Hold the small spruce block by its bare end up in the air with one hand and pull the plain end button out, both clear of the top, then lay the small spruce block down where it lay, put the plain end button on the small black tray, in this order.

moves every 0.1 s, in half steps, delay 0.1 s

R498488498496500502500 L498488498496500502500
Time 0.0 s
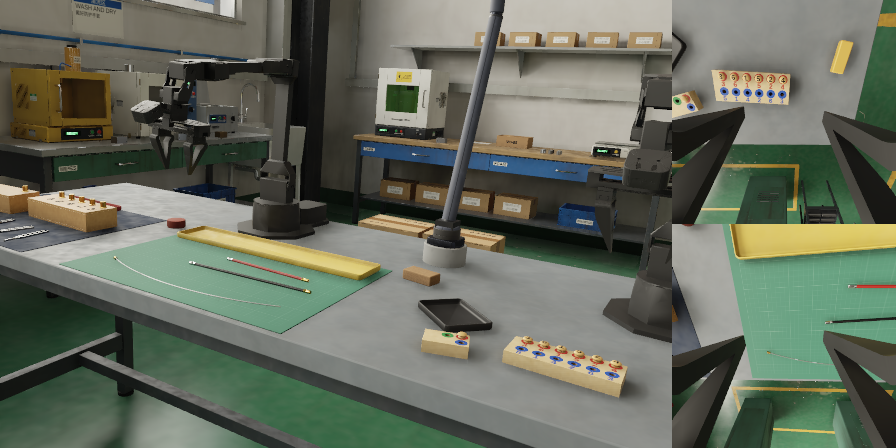C512 R416544560501600502582500443066 L604545435501600501583500443066

L490490497496504502500
L475494497496512502500
L453498497496524502500
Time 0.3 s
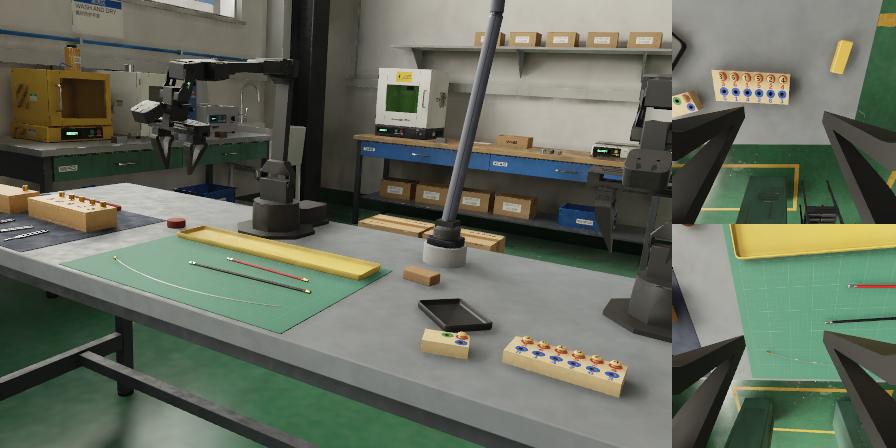C512 R416544560501600502582500443066 L604545435502600501582499443066

L431502497496536504500
L417504499496544504500
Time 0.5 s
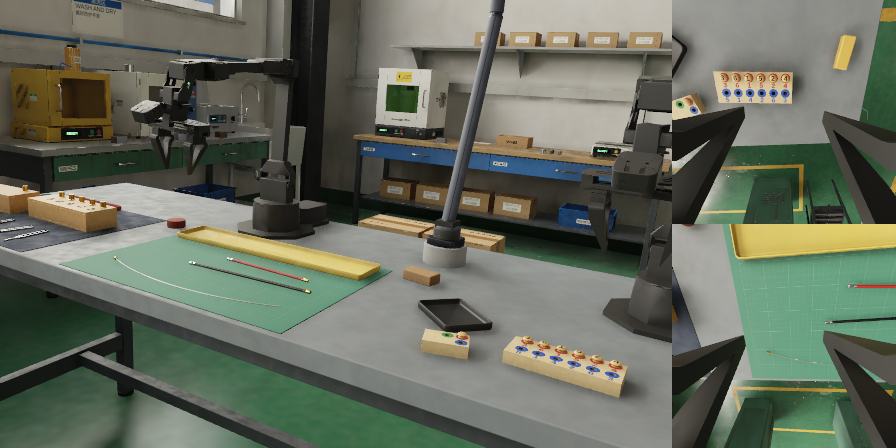C512 R416544560501600502582500443066 L600546435502600501577499436066

L410508502496546504500
L406510506496548504500
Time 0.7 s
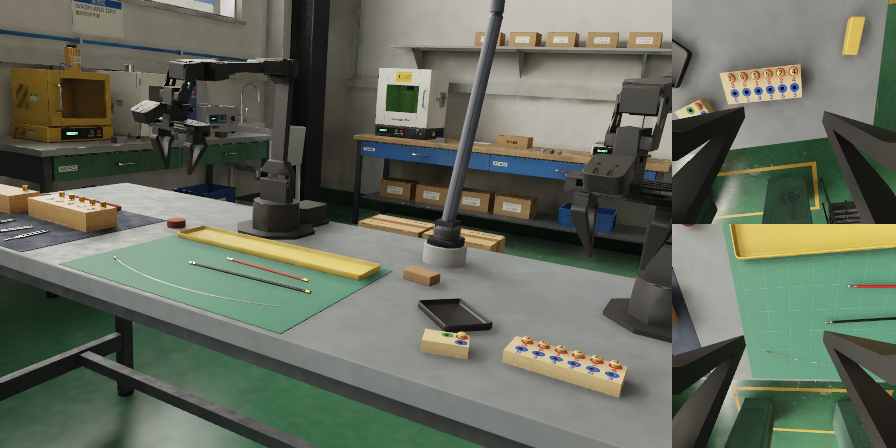C512 R416544560501600502582500443066 L594548435502600501568500427066

L405512510496548504500
L405514514497548506500
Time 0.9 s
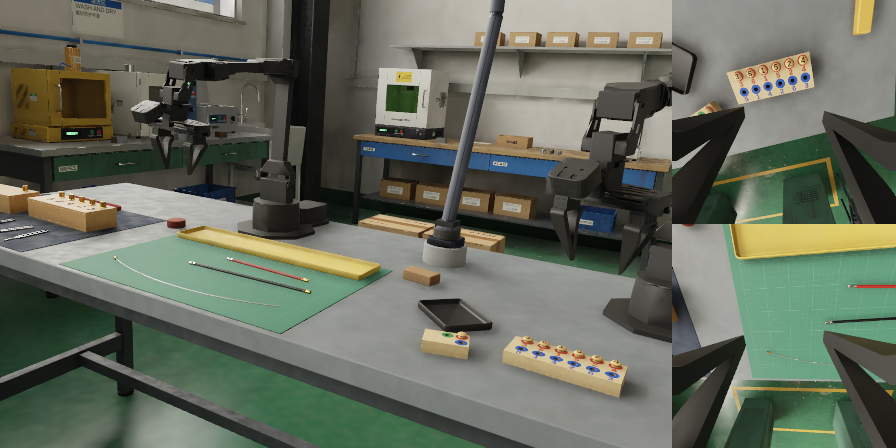C512 R416544560501600502582500443066 L587550436502600501558500418066

L403516519497548506500
L404518523497548506500
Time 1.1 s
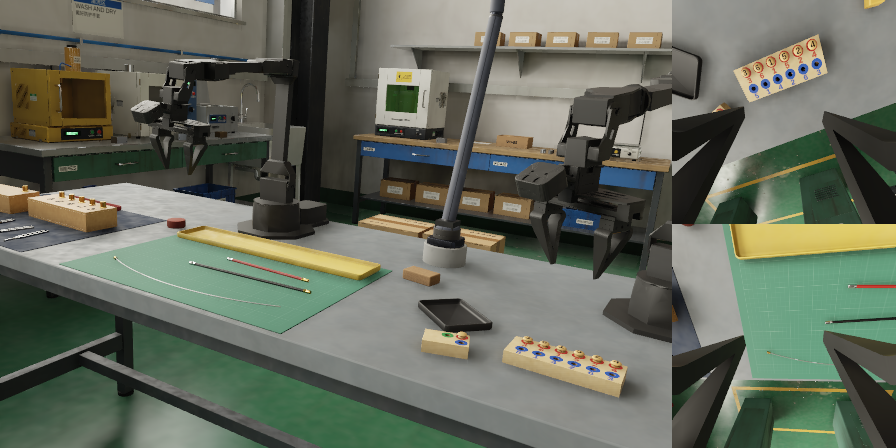C512 R416544560501600502582500443066 L580552438502600501547500412066

L402520527496548504500
L403524531496548504500
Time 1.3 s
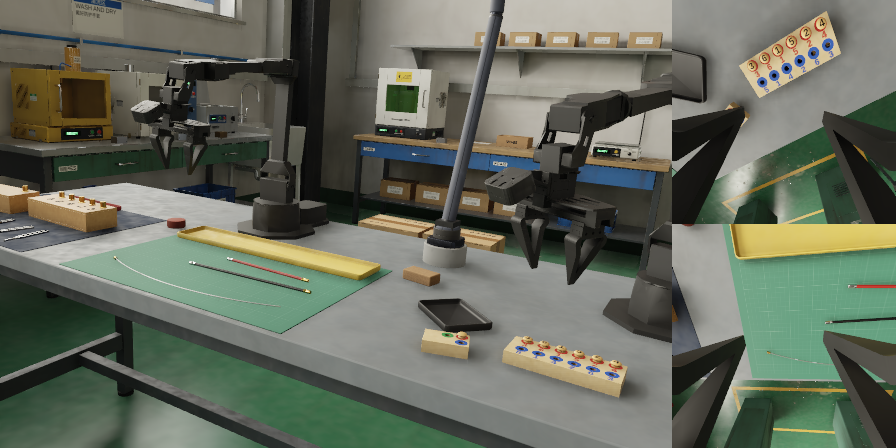C512 R416544560501600502582500443066 L573555440502600501535500406066

L403526535497548506500
L406530538497550506500
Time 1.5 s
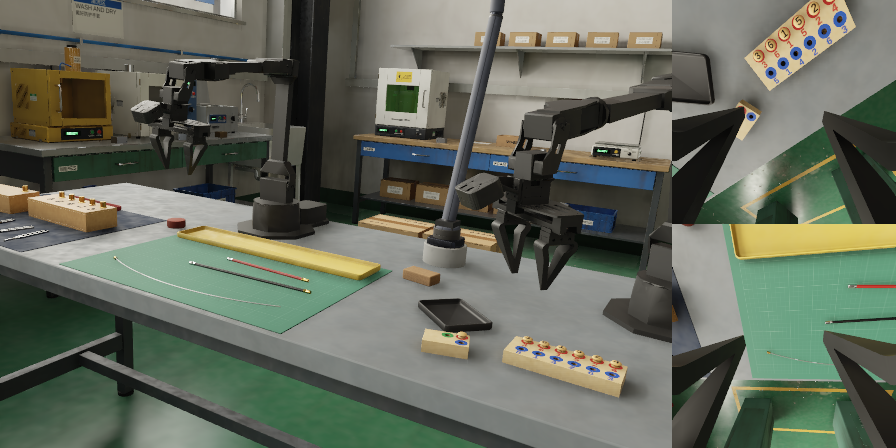C512 R416544560501600502582500443066 L566559443502600501522500402066

L408532542497548506500
L409536548497548506500
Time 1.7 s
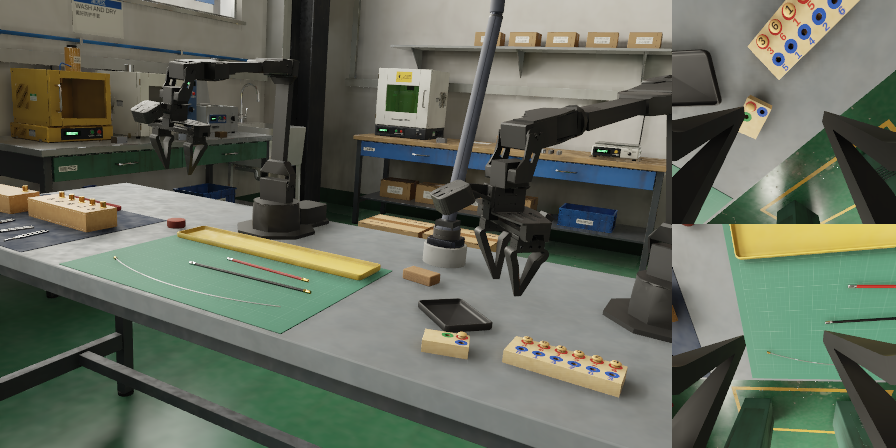C512 R416544560501600502582500443066 L560562446502600500509500400066

L407540554497548506500
L412544556497546506500
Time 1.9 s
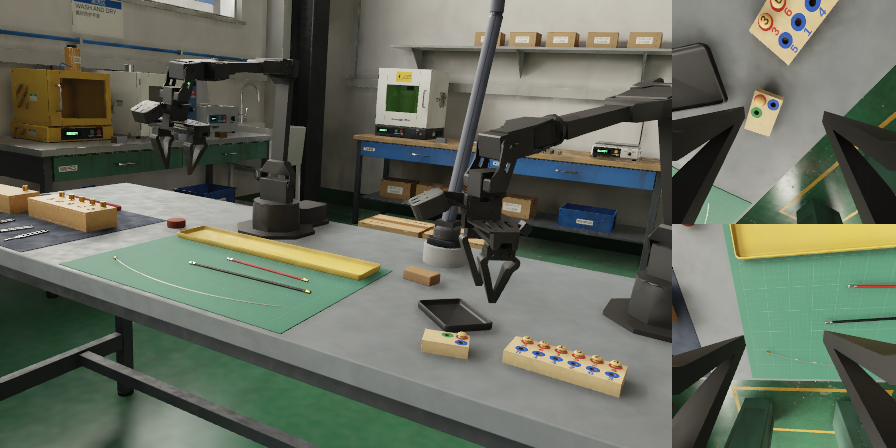C512 R416544560501600502582500443066 L554567450502600500496500400066

L422548555497544506500
L440544543498534504500
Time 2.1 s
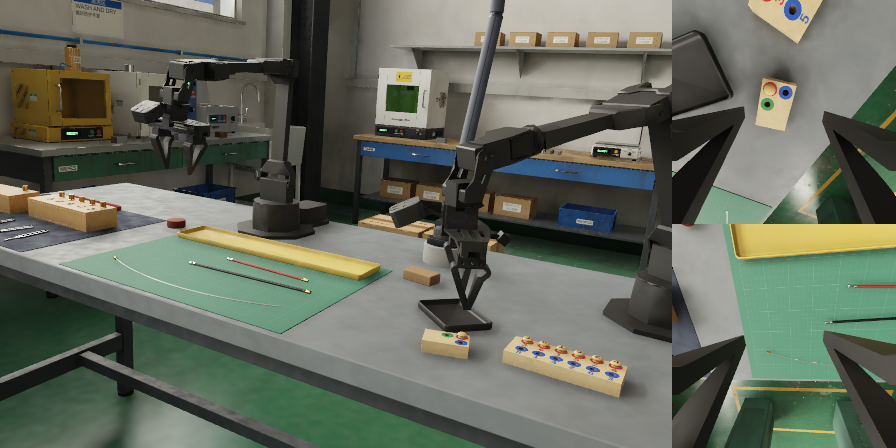C512 R416544560501600502582500443066 L548572454501600500483500401066

L463536528498522502500
L479520514
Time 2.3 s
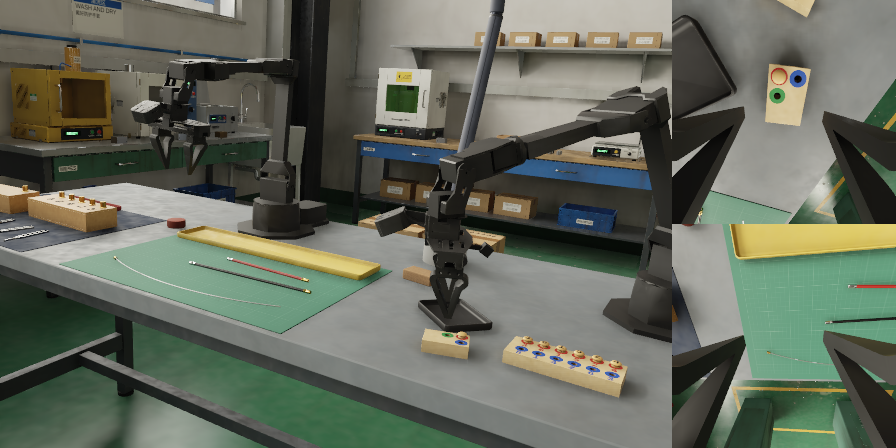C512 R416544560501600502582500443066 L545577458502600500476501403066

hold
hold
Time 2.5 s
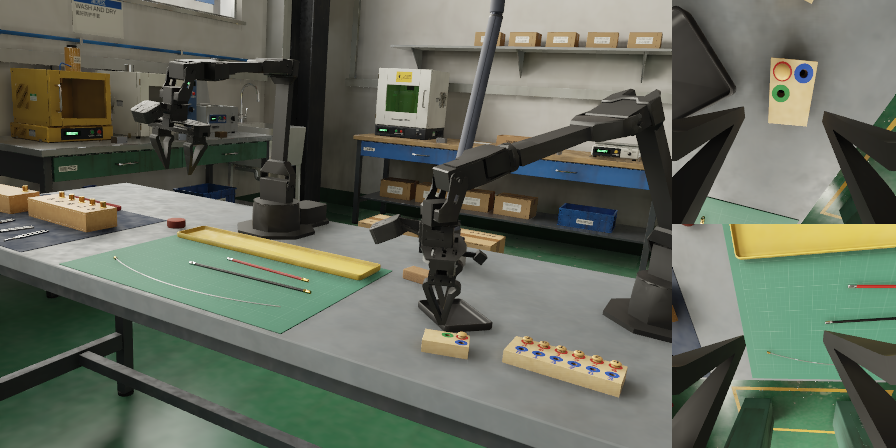C512 R416544560501600502582500443066 L544578458502600500475500403066

hold
L494492501
L493498493498504504500
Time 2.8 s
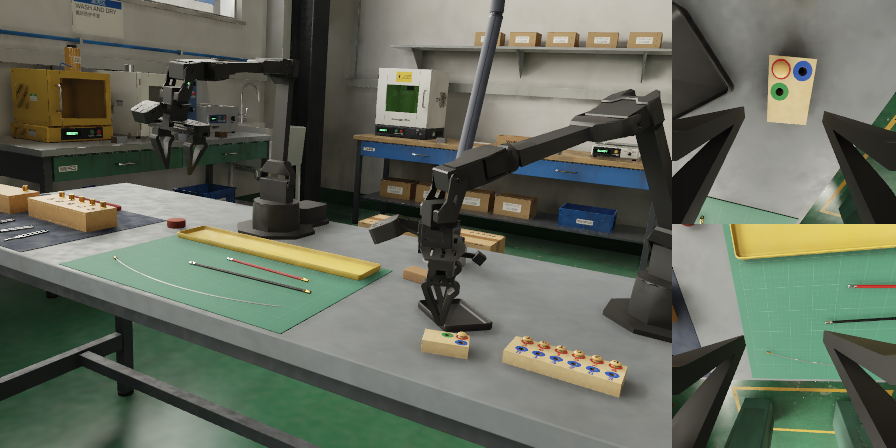C512 R416544560501600502582500443066 L544578458502600500475500403066

L492506485497504506500
L494522483495504509500
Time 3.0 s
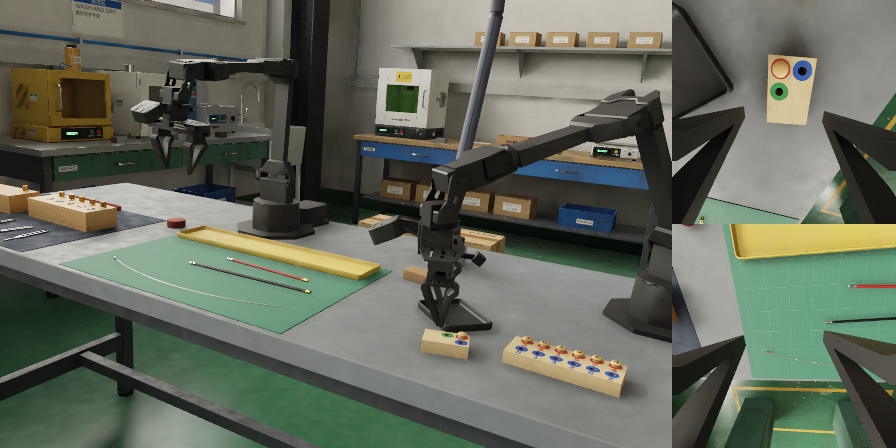C512 R416544560501600502582500443066 L543579457501600499473499404066

L496540482
L498546486497502506500
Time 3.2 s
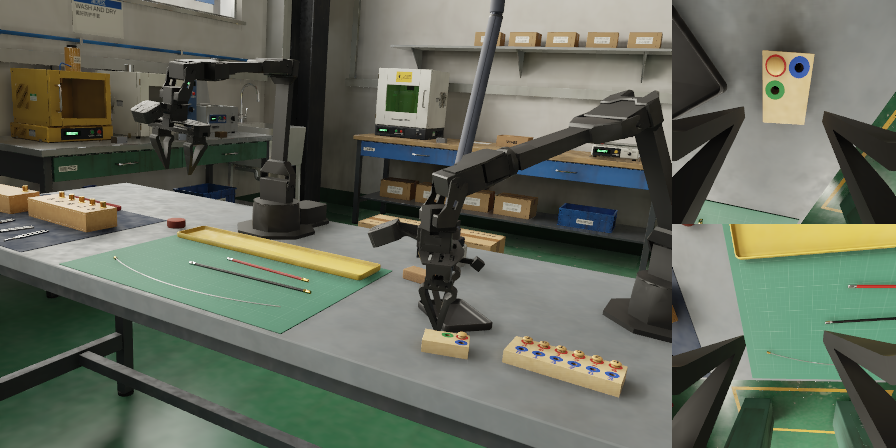C512 R416544560501600502582500443066 L543582457499600498473498404066

L499540490498500504493
L499526492
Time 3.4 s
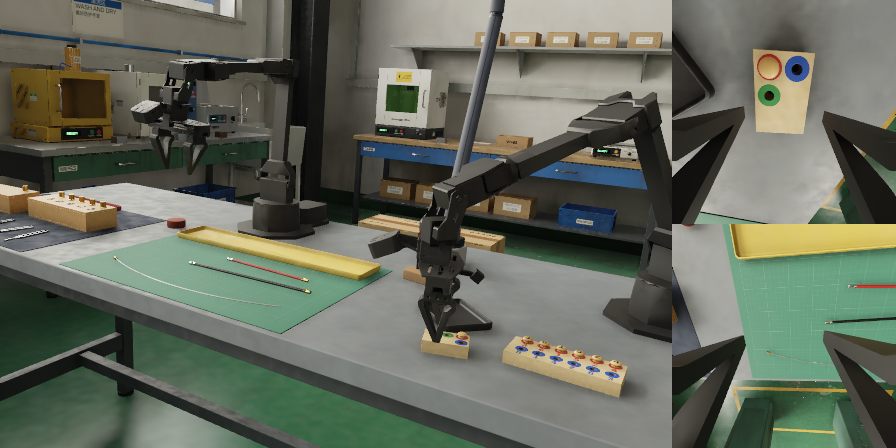C512 R416544560501600502582500443066 L543587456498600498472497404062

L499514492
hold
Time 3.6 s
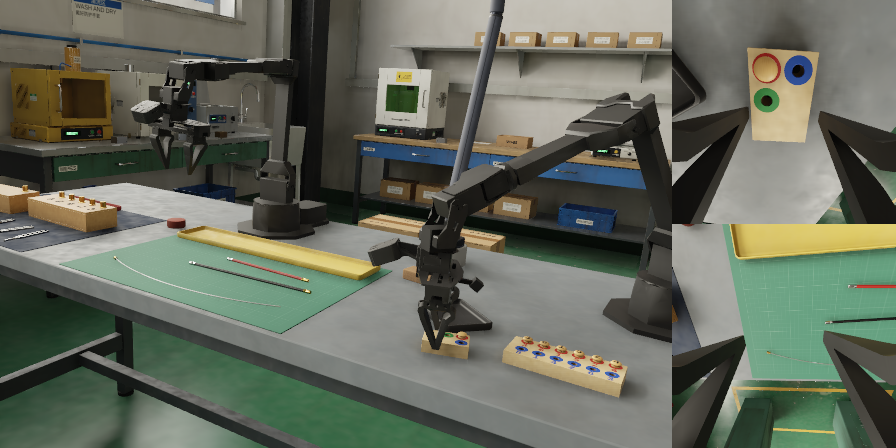C512 R416544560501600502582500443066 L543589456498600498472497404059

L499498492
hold
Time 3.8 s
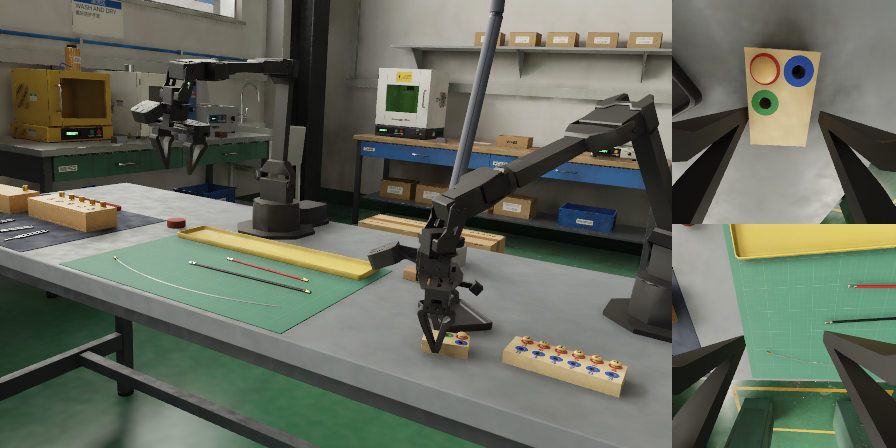C512 R416544560501600502582500443066 L543589456498600498472497404059

L499494494498500502460
L499492494498500502460
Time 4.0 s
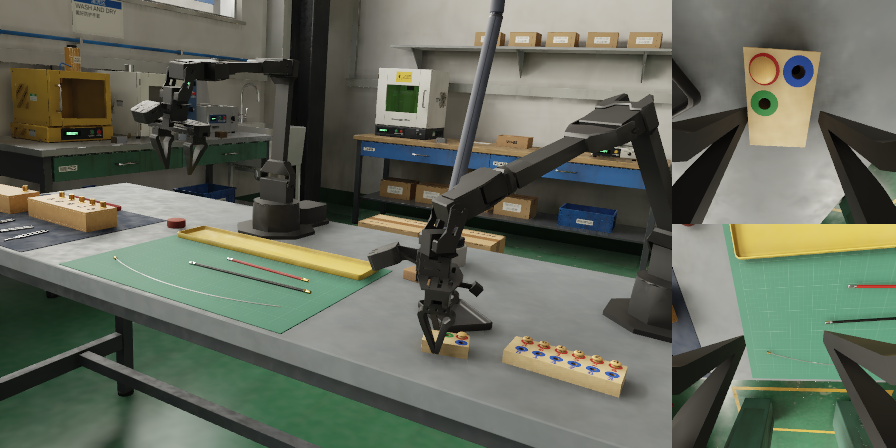C512 R416544560501600502582500443066 L543590456498600498472497404055

L499492494498500502460
L499492494500500502460
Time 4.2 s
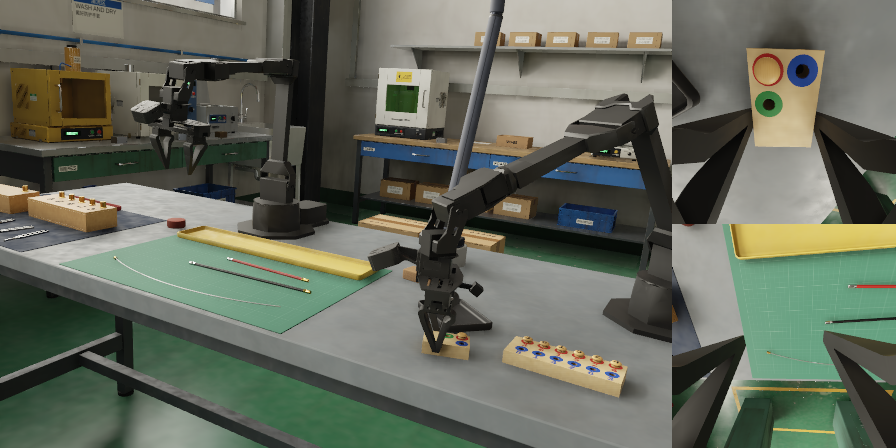C512 R416544560501600502582500443066 L543590456498600497472497404044

L499492494500500502490
L499492494500500502490
L499492494500500502490
hold
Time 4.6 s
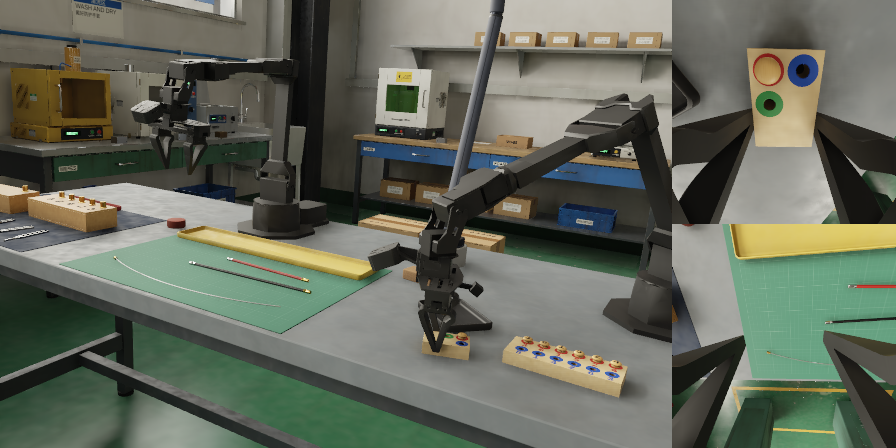C512 R416544560501600502582500443066 L543590456498600498472497404044

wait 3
R506492477494504501472 L491470493499498506500
R515494456490508499500 L485448494497496508500
R530496424483516496500 L482424498499484512500
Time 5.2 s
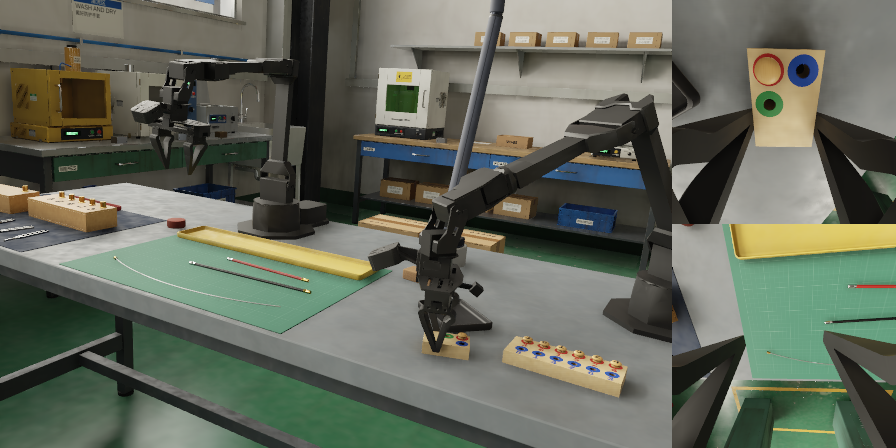C512 R416545560502600501581499442060 L543590456498600498472497404044

R543494397475522495500 L474400503500472518500
R556494383473526491500 L471390507500462522500
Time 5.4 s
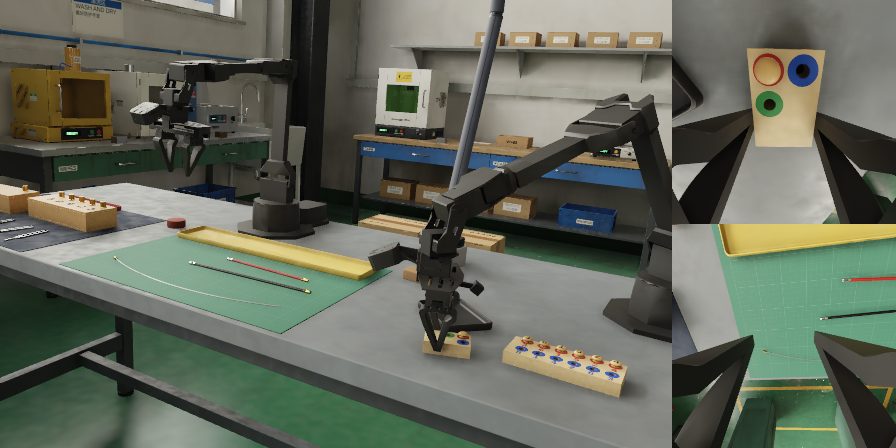C512 R419546555503600498578496438042 L543588456499600498476498403044

R565492378472530487500 L471396509501456524500
R572490382474530485500 L477414513502454522500
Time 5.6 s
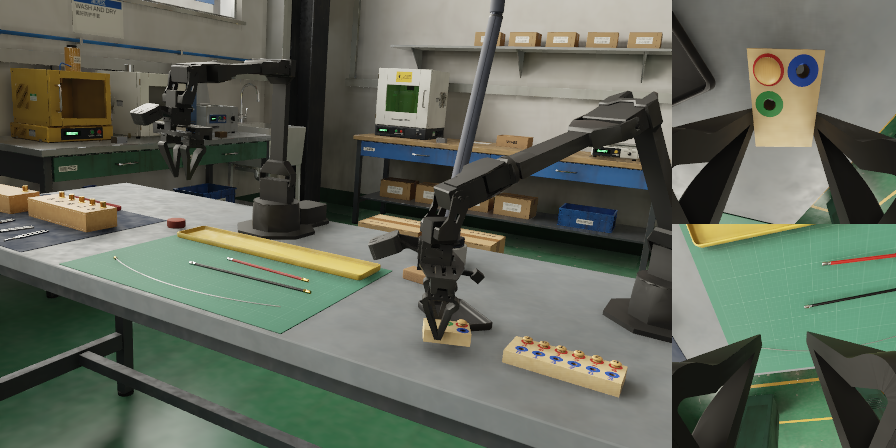C512 R423546546506599491572490432038 L542582457496600499488498401044

R578488385474530483500 L479428514504454520500
R582488388476530481500 L480436516504454520500
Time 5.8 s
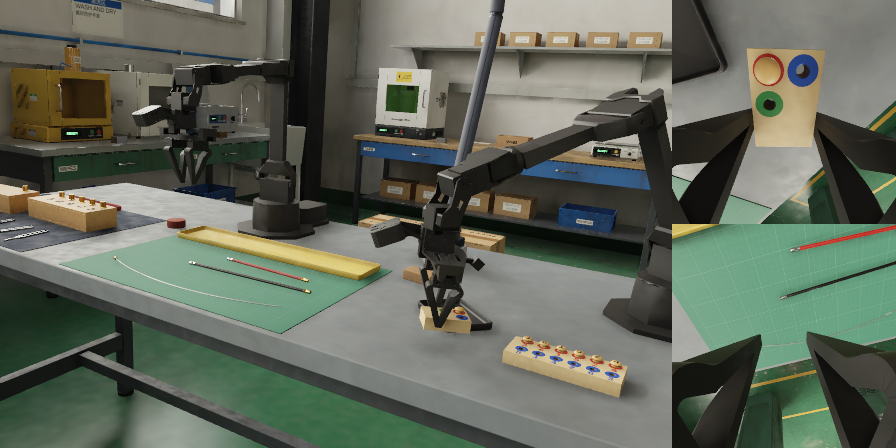C512 R429547538510598485565483426038 L541578457492600499502499400044

R587488390478530478500 L482440516506454519500
R589486394479530476500 L482442518506454519500
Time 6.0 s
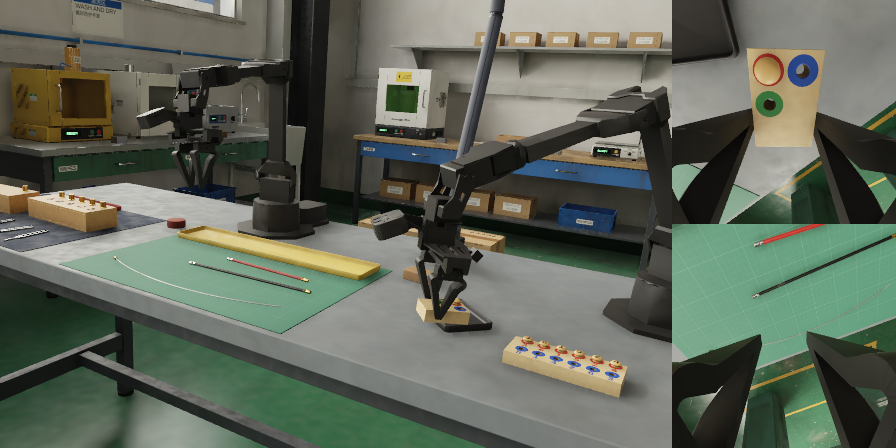C512 R435547530514597479557475422038 L540576458490599499515501401044

R593482397481530474500 L482444518508454519500
R596480403483528474500 L482448516508454519500
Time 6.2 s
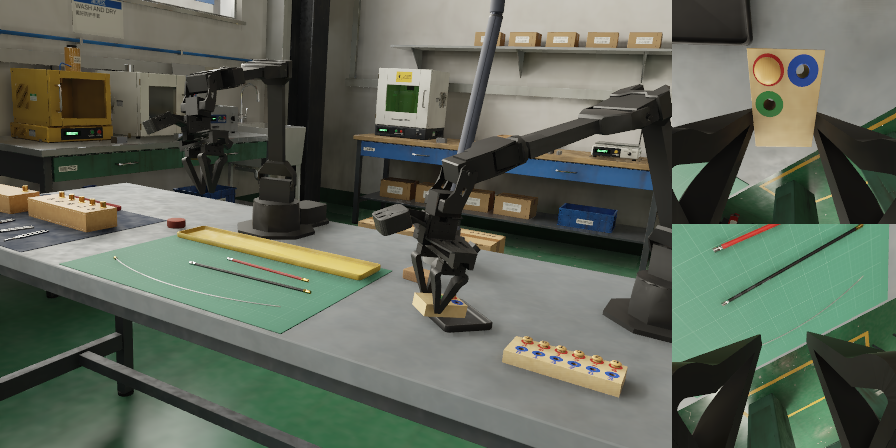C512 R442548522518595474548469418038 L539574459486599500529504404044

R598480407483528472500 L482448516508454519500
R601482410485528471500 L482448516510454519500
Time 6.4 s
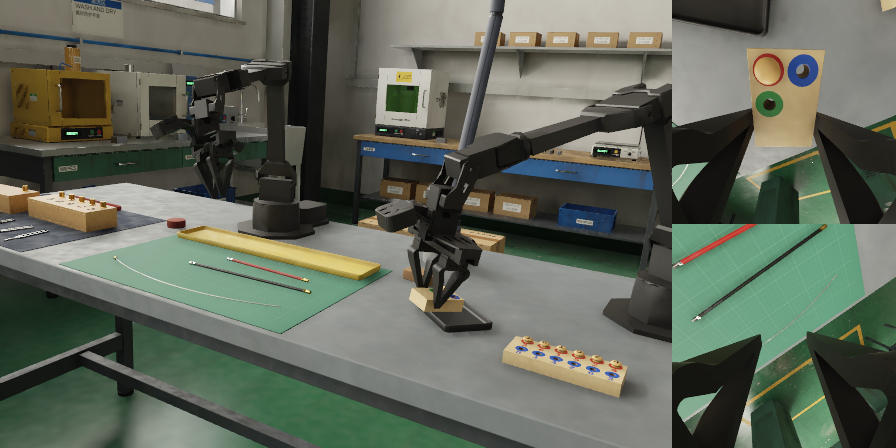C512 R450548515523593470538463415038 L539573460484599500541507409044

R601482414487528469500 L482448516510454519500
R604480420491528469500 L484450516510454519500
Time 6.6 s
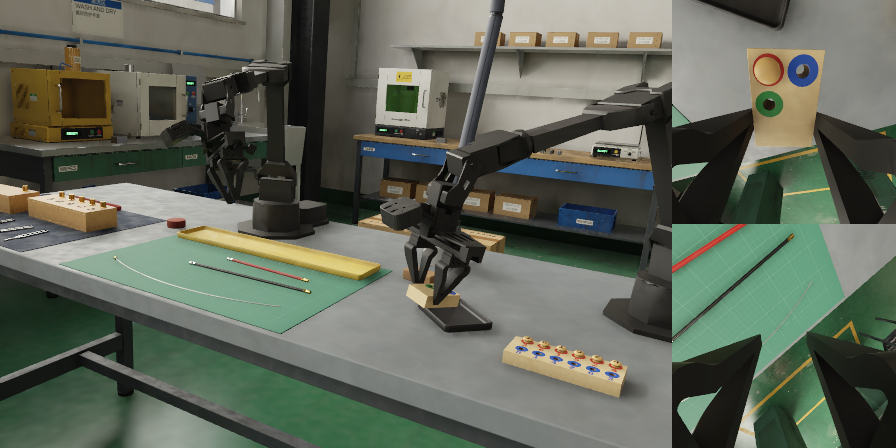C512 R457548509528590466527458413038 L538571461480598501553511416044

R605478426492526467500 L484450516510454519500
R607478430492526467500 L484452516512454519500
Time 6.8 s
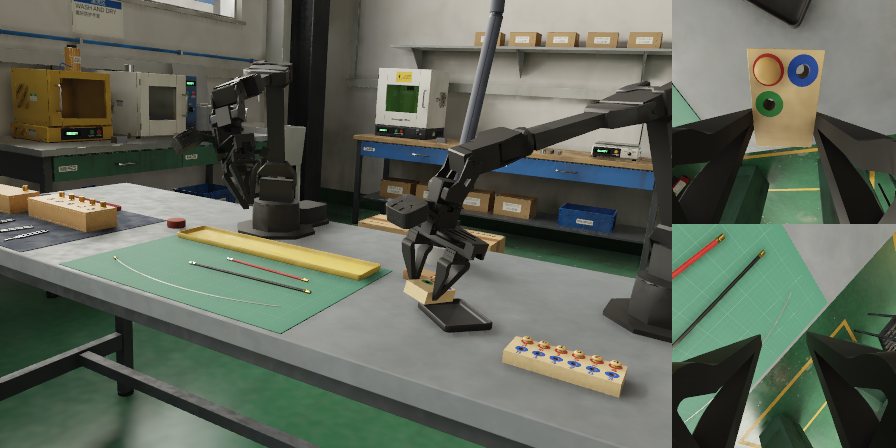C512 R465549503532587462516456412038 L537570461478597501564515424044

R609476434494526466500 L484452516514456519500
R610476438496526466500 L483454514514456519500
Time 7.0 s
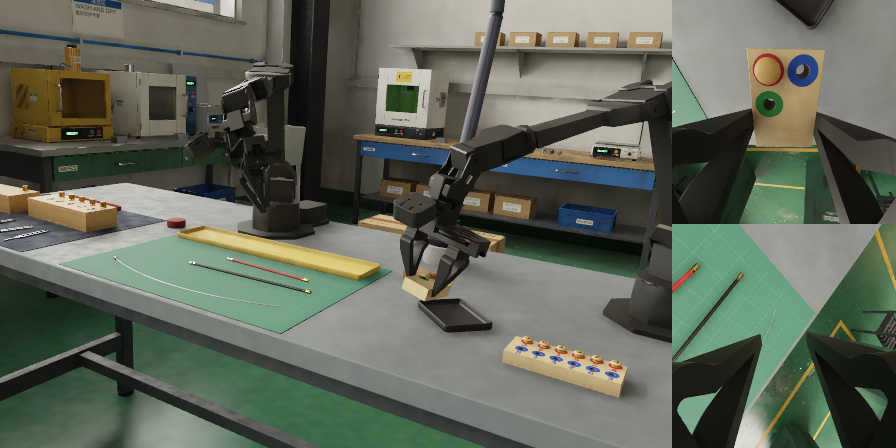C512 R473549498537584460505455411038 L536569462475597501573520434044

R612476439496524466500 L485454514514454519500
R613476445498524464500 L485454514514454519500
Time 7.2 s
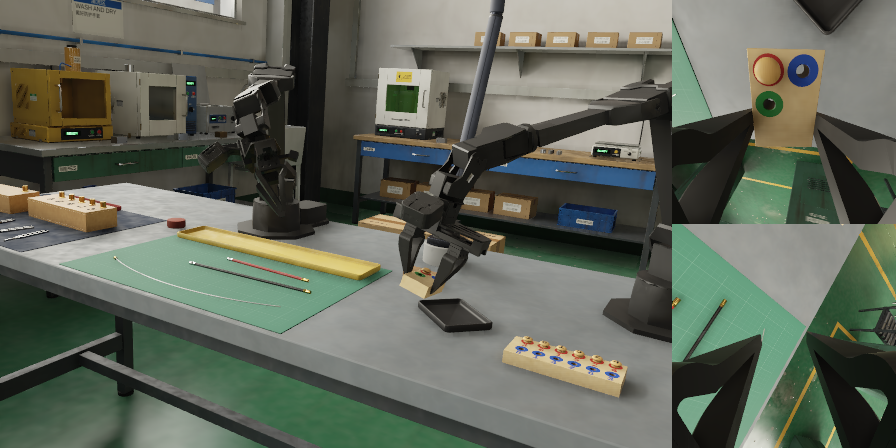C512 R482549494541581458494456410038 L535568463472596502580525445044

R613476449500524464500 L485452514514456519500
R614478453502524464500 L484452516516456518500
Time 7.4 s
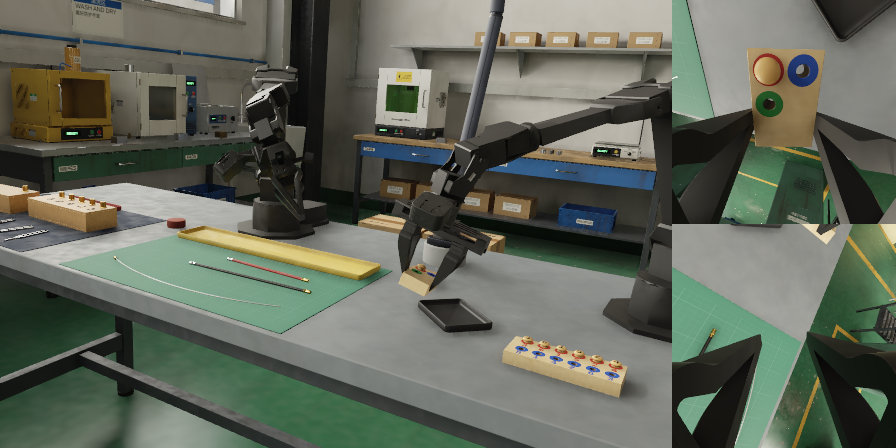C512 R490549490546577456483459410038 L534567464469595502586529458044

R616478455502522464500 L484454516516456518500
R618482457504522463500 L484454516518456518500
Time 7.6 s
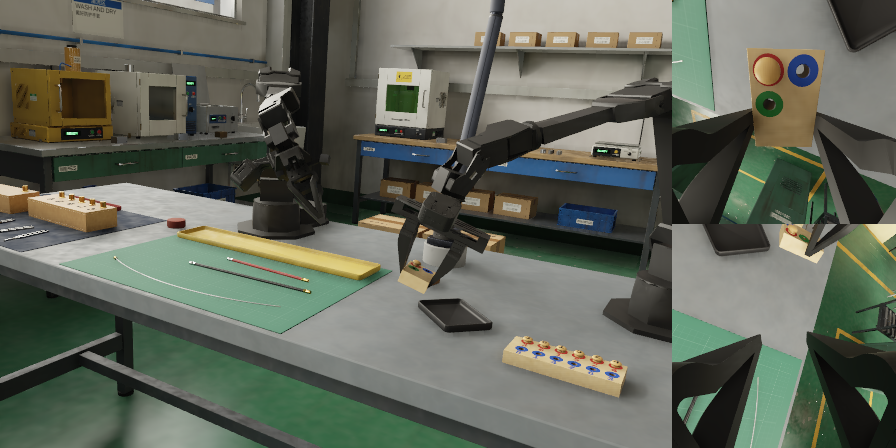C512 R499550487550574454473463411038 L533566464466594502590533471044

R618484459504520465500 L486456516518456518500
R610488462504518467500 L485456514518456518500
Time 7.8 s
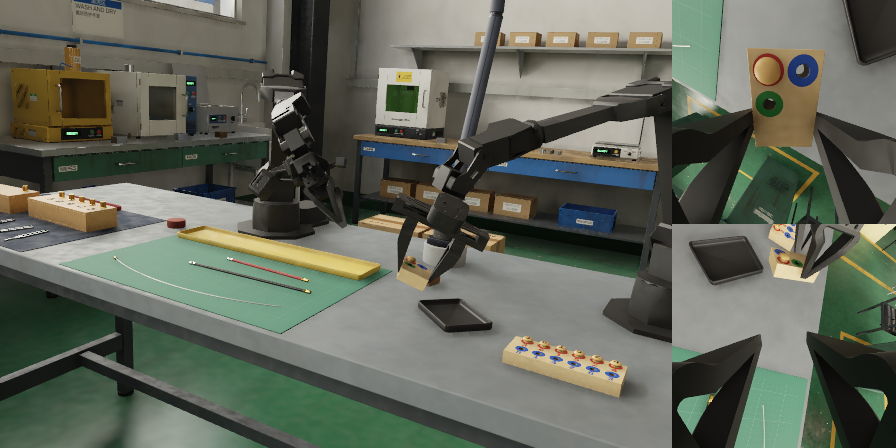C512 R507550484554570453464469412038 L533565465463593503592537485044

R597490467503514474500 L487456513518458516500
R571488472500510480500 L487458511516466516500
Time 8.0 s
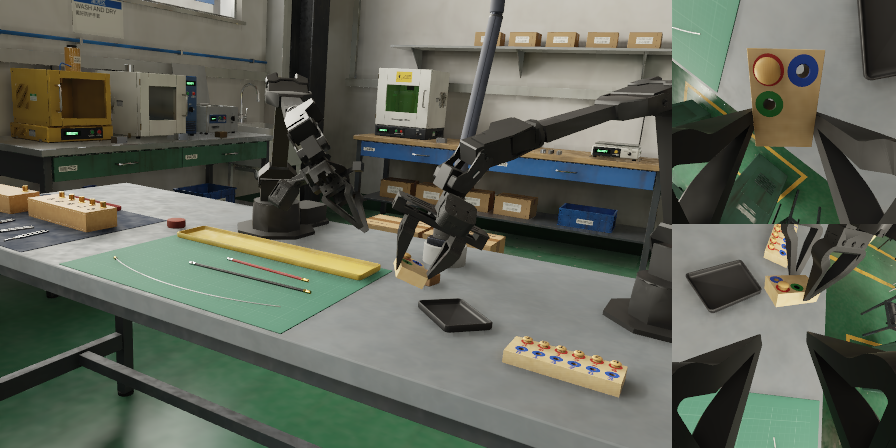C512 R516552482557567453457475413038 L532564465460592502592540499044

R548484479 L489460511512476515500
R526478483495504492500 L493462509505486511500
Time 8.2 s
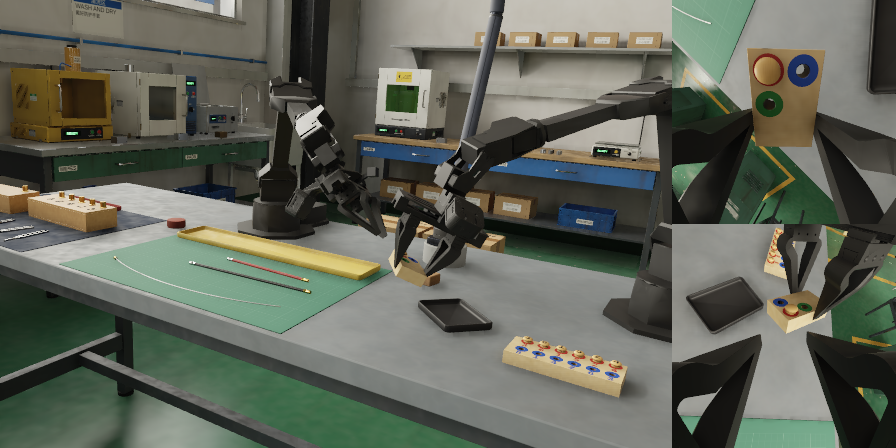C512 R521554481559566453454479414038 L531564466458591503590541510044

hold
hold
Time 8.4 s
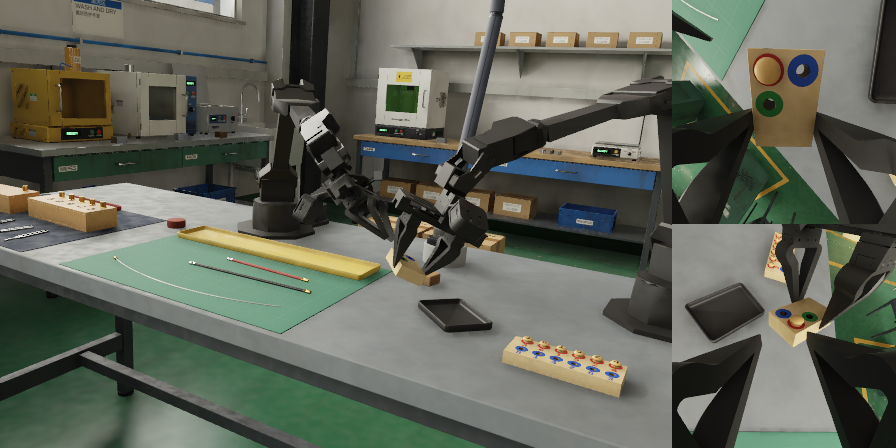C512 R523554480559565452453480414038 L531564466457590503590542514044

L495464507
R505470491494502497492
